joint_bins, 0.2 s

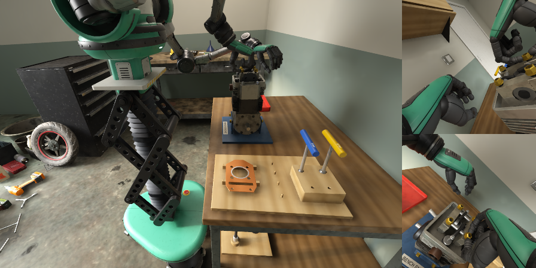R joints 105 11 -113 112 54 -73 106, 402 78 1044, 4 0 -100, 99 10 4, 4, tips 18 33 106, 19 59 107, 6 44 71, -10 40 63, -21 39 57. L joints 18 23 0 93 84 -67 -61, 534 166 1041, 32 -49 -81, -42 69 -59, 16, tips 15 -31 124, 21 -62 125, 4 -62 125, -12 -63 122, -28 -65 109. Torso joints 379. Base. Camera 313 -736 1242, -11 85 -51, 99 9 -6

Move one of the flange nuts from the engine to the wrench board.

129 133 127 131 124 138 117 0 128 129 128 128 128 128 128 128 128 128 129 127 128 128 127 128 128 128 128 128 128 128 43 128 128 128 128 128 128 128 128 128 128 128 128 128 128 128 128 128 128 128
